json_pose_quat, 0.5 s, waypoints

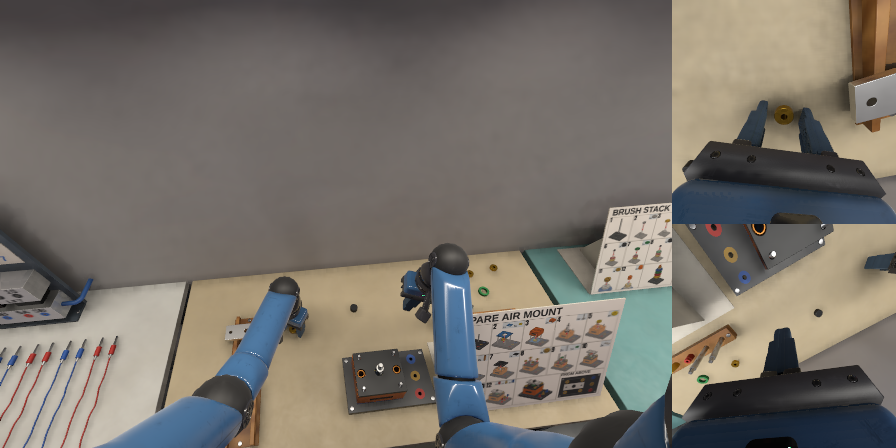R 478 -238 1018, 10 19 -98, 26 94 21, 0. L 528 78 834, 0 0 -100, 50 86 0, 45. Base. Camera 109 -9 1765, 67 -7 -74, -11 -99 0
{"right": {"position": [0.478, -0.238, 1.018], "rotation": [0.039, 0.134, 0.985, 0.099], "gripper": 0.000}, "left": {"position": [0.528, 0.078, 0.834], "rotation": [0.001, -0.261, -0.965, -0.001], "gripper": 0.045}, "base": [0.000, 0.000, 0.000]}

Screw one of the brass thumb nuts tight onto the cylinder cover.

{"left": {"position": [0.528, 0.078, 0.835], "gripper": 0.014}}
